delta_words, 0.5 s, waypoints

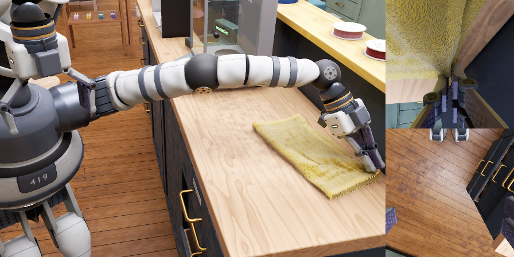R -242 341 582, 0 100 0, 77 0 63, 120. L 411 529 712, 49 77 -40, 79 -21 58, 2. Camera 1469, 0 52 85, 100 0 0

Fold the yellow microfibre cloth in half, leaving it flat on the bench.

R right 0 L down 1 tipaway 0 open 23
